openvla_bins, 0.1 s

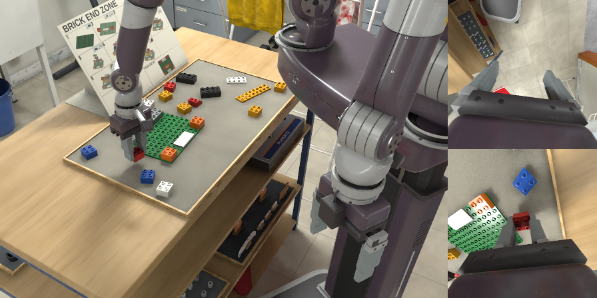R -227 7 1234, -1 78 62, -69 44 -57, 30. L 178 150 733, -1 78 63, 49 55 -68, 94. Base. Camera 832, 1 -78 -62

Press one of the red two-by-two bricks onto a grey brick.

131 112 139 128 122 124 57 128 128 128 128 128 128 255 128 128 128
